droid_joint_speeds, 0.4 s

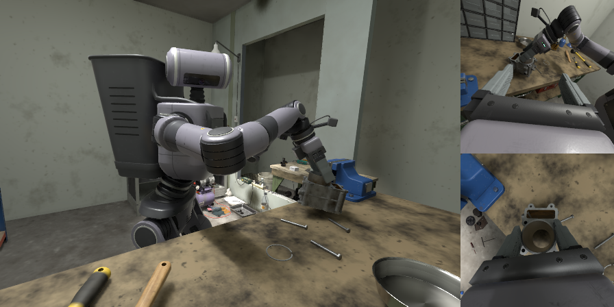R joints 83 46 -69 109 -114 86 48, 525 -200 129, 52 10 -85, 18 -98 0, 65. L joints 49 27 -31 114 -91 61 -10, 438 10 223, 18 -96 -23, -96 -22 17, 94. Torso joints 344. Camera 361 -907 297, -17 97 -17, 98 18 3

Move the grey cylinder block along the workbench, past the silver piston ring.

[-0.12, -0.20, -0.11, -0.15, -0.15, -0.18, -0.06, 0.41, -0.09, -0.21, -0.39, 0.03, -1.13, -0.30, 0.35, 0.00, 0.004]
